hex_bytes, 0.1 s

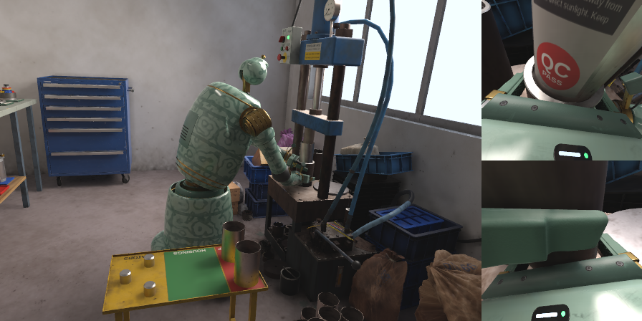R 434 646 1929, 48 22 85, 87 0 -49, 107. L 440 576 1915, 89 32 -33, -34 0 -94, 106. Base. Camera 1141, 1 28 96, 100 -5 0

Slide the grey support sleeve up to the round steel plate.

7FA7F47ED8008008001F080080080080080080020A800800800
